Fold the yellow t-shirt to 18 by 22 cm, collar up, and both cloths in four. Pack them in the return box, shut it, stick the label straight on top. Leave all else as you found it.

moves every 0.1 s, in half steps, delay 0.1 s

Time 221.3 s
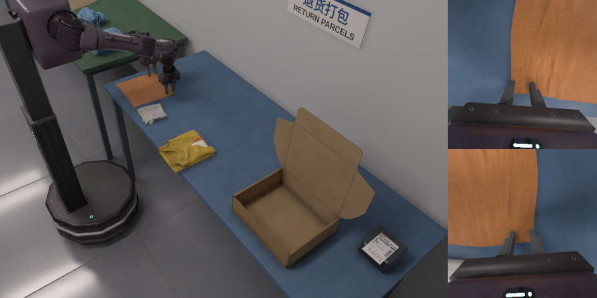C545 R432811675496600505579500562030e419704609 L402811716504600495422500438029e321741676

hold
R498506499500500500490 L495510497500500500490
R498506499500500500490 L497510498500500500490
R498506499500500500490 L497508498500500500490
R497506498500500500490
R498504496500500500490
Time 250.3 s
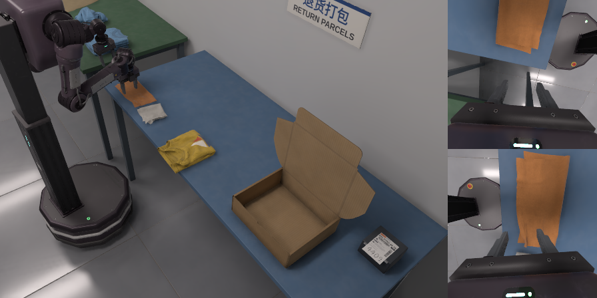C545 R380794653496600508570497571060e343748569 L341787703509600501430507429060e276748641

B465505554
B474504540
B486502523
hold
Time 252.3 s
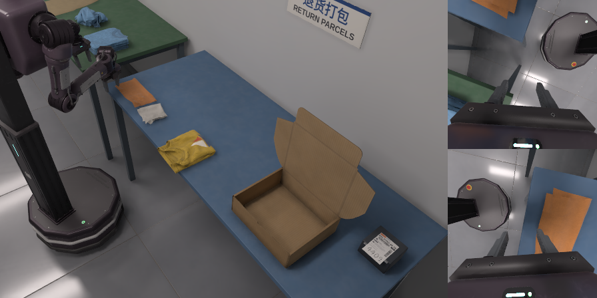C545 R360794656495600508561497579060e334748568 L314787699508600503442507419060e256749626

R515500520501522498500 L498494499
R520500523504528498500
R521500526504530498500 L497496501
R518500527502530497500 L497494501
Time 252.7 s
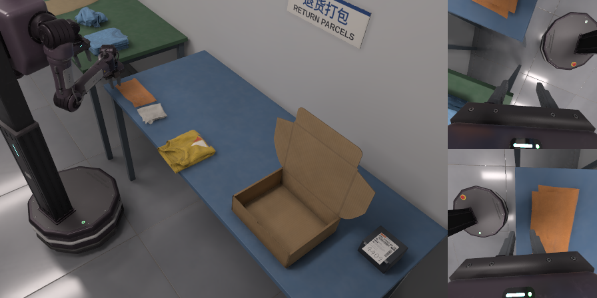C545 R364794661499599510574494566030e339749570 L314786699508600503442507419060e257749626

R518500527502532497500 L497494501
R518500527504532498500 L497494501
R516502526502530497500 L497494501
R515502524502530497500 L497494501
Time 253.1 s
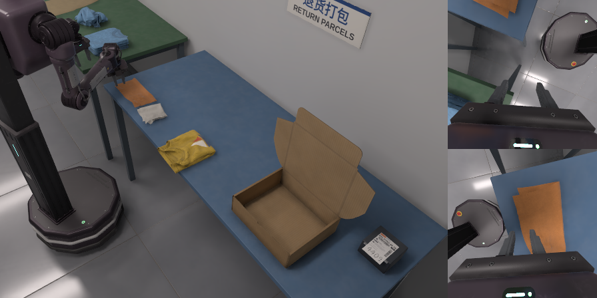C545 R368795667503599511588492546030e345750574 L313785700509600503442507419060e257749626

R513502523504532498500 L497496501
R513502521504532498500 L497496501
R511502519502530497500 L497494501
R508502520502530497500 L497494501
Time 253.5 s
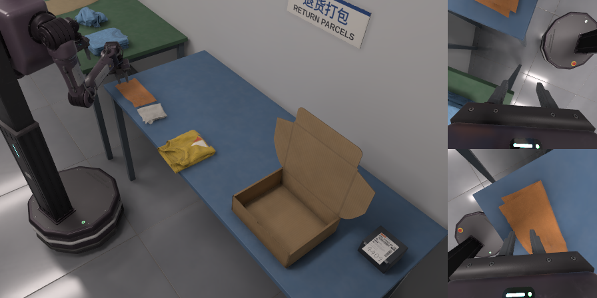C545 R371795673508599512597489523030e351749577 L313784700509600503442507419060e257749626

R507502519502532497500 L497494501
R506502516502532497500 L497494501
R504502515503530499500 L497494501
R500504514503530502500
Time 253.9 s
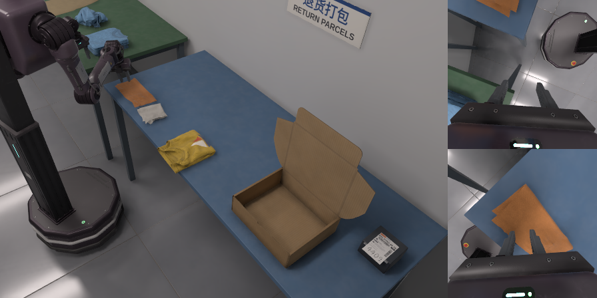C545 R373796677513599510599487499030e357748581 L312783701508600503442507419060e258749627

R497504515502532504500 L497494501
R497504515499530504500 L497494501
R498506513499530504500 L497494501
R498508513501532506500 L497494501
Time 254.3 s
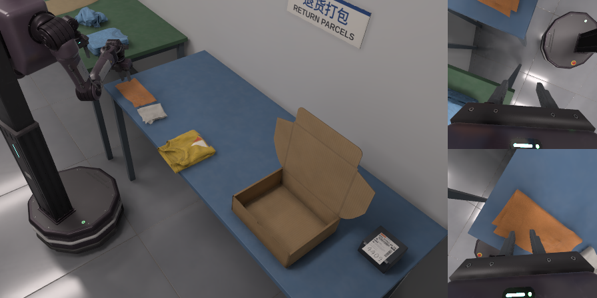C545 R373798681512599508596490476030e357748586 L312782701508600503442507419060e259749627

R497508512501532506500 L497494501
R497508512501530506500 L497494501
R497508512501530506500 L497494501
R497508512501530506500 L497494501
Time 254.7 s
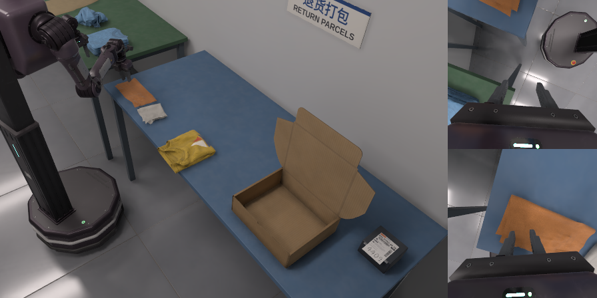C545 R373800684510599506588494453030e356747590 L311781702508600503442507419060e259749627

R494510513501530506500 L497494501
R492510512501532506500 L497494501
R493510510499530504500 L498494499
R494510508499526504500 L498494499
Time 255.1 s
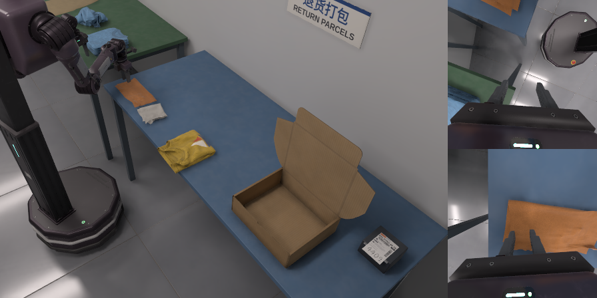C545 R371802687506600504574498433030e354746595 L311780702509600503442507419060e260749627

R494508506501524503500 L498494499
R495504504501518503500 L498496499
R496502502501510503500 L498498499
R497502501502506501500
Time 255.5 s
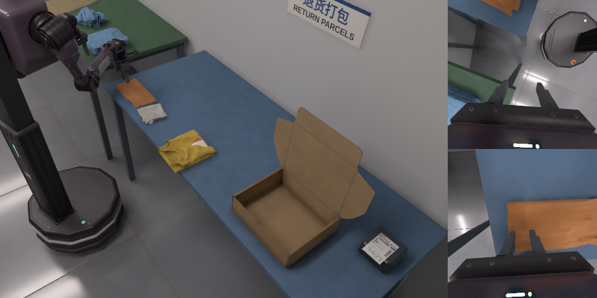C545 R370804689504600503563500422030e352744598 L311779703509600503442507419060e260749627

hold
hold
hold
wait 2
Re509500497
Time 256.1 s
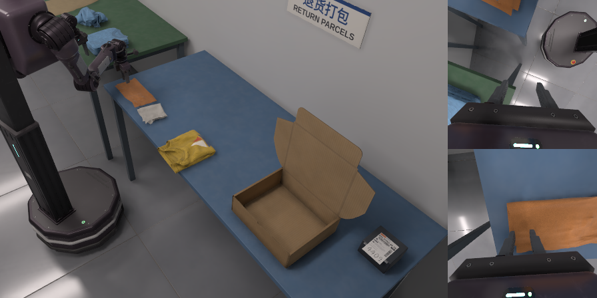C545 R370805689504600503561500421030e352744599 L311779703509600503442507419060e260749627

hold
hold
R499502502
R497506505498498499500
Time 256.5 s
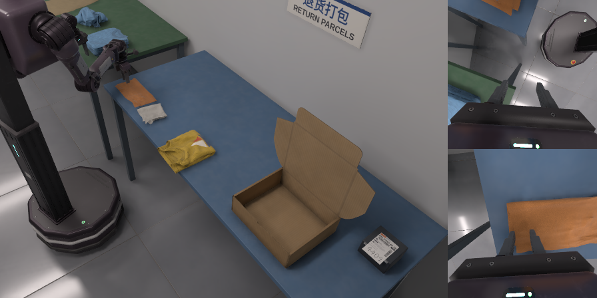C545 R370805689504600503561500421030e353745598 L311779703508600503442507419060e260749627

R497510508e510492517
R498514506497500501500e510492517
R501518503497500501500e504494515
R498518499
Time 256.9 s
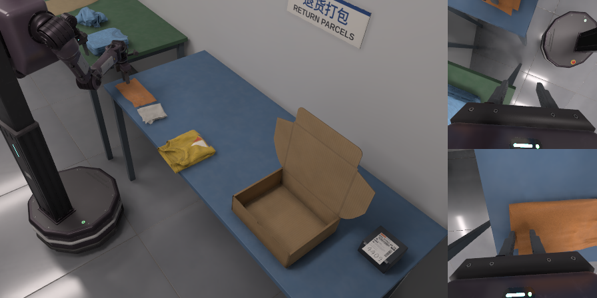C545 R370808691505600501562498421030e354743600 L311779703508600503442507419060e260749627

R498512499
R498506499
hold
R499500497
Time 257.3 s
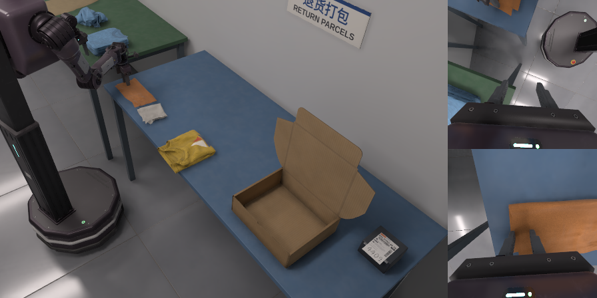C545 R369810691505600501562498422030e354743601 L311779703509600503442507419060e260749627

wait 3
R501500498
R501502498
hold
R499502497
hold
R499504497
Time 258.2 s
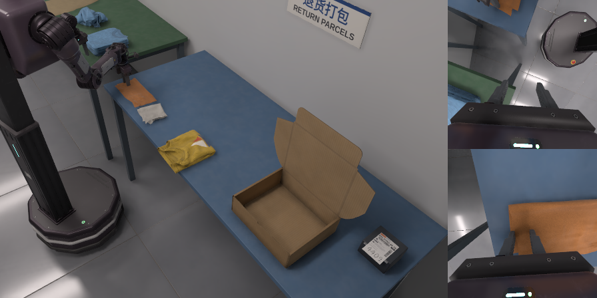C545 R370811691505600501562498422030e354743601 L311779703509600503442507419060e260749627

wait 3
R499504497498500499490
R501504496498500499490
R502504494500500500490
R503504492
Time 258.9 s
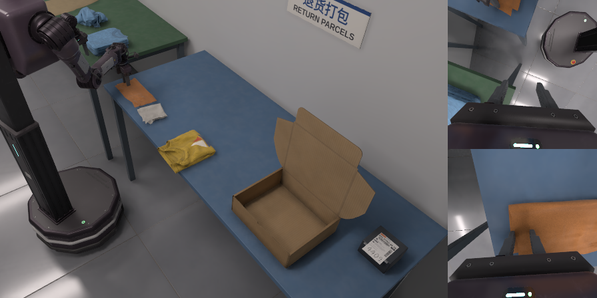C545 R370811691504600501562498422030e354743602 L311779703509600503442507419060e260749627

R504504491
R505506489498500499490
R505506489498500499490
R505504489498500499494
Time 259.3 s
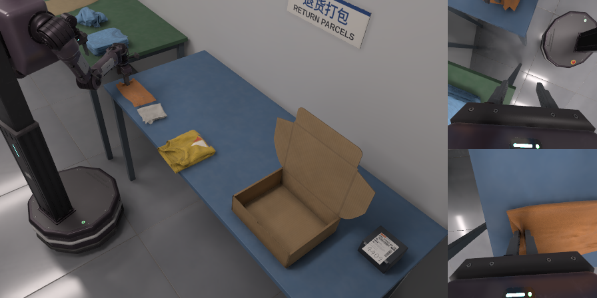C545 R370811690504600501562498422010e354743601 L311779703509600503442507419060e260749627

R505506489500500500495
R505506489500500500500
R505506489
hold
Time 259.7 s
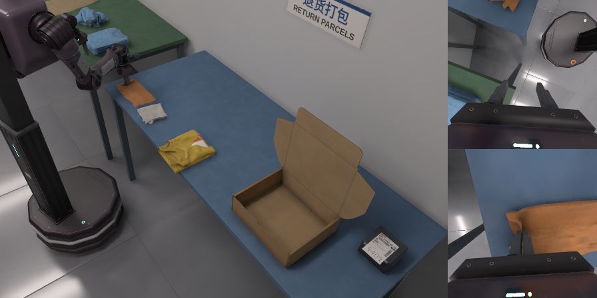C545 R371811689504600502562498422002e354744600 L311779703509600503442507419060e260749627

hold
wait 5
Re518496502
hold
Re520494506
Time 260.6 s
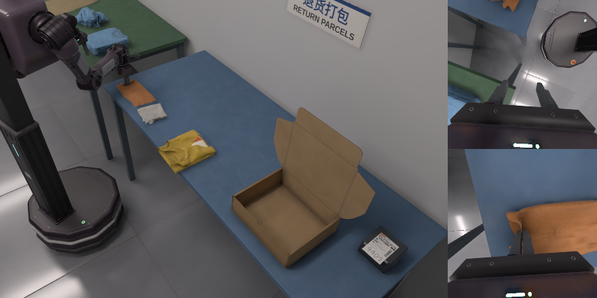C545 R371811689505600501562498422002e356744600 L311779703509600503442507419060e260749627

Re523494508
Re522492510
Re521490512
R502504494
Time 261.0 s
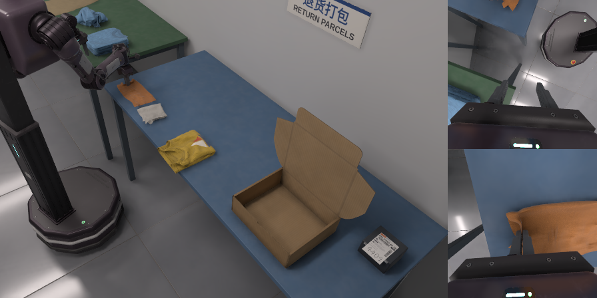C545 R371811689505600501562498422002e360742601 L311779703509600503442507419060e260749627

R503500492502500501500e511496502
R503492492503500502500e505500496
R503482492505500503500
R501474491507500504500
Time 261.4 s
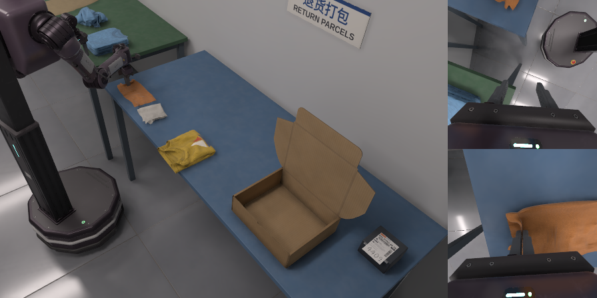C545 R372810689504600503562500422002e362742601 L311779703508600503442507419060e260748627

R504470491508500506500
R508470488510500507500
R509470487510500507500
R510472485512500508500
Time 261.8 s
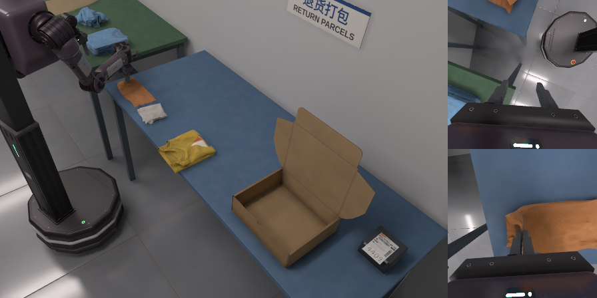C545 R373804687500600509562507422002e358744596 L311779703509600503442507419060e260748627

R511474483510500509500
R512476482509500508500
R512478482510498507500
R511484483508498506500
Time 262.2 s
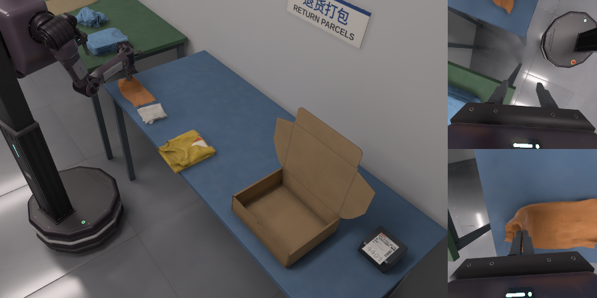C545 R376799683493598517561518423002e352746593 L311779703508600503442507419060e260748627

R509488487505500503500
R506492492503500502500
R502496494
hold
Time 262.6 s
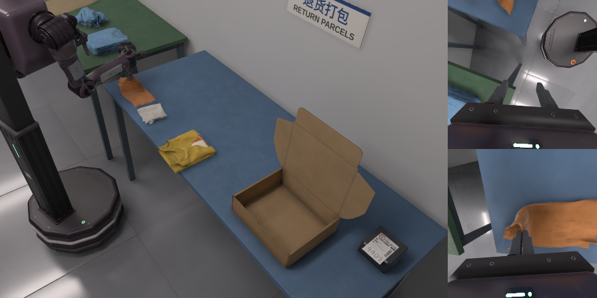C545 R378796681490597522561523424002e347746592 L311779703508600503442507419060e260748627

hold
R496502502498500499500
R494504506497500498500
R491506510495502497500
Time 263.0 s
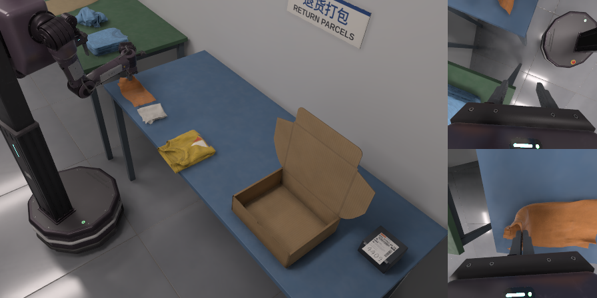C545 R377796681490597521561523424002e348746592 L311779703508600503442507419060e260748627

R488510514493502496500
R488514514492500494500
R485516514491500492500
R487518515491500492500
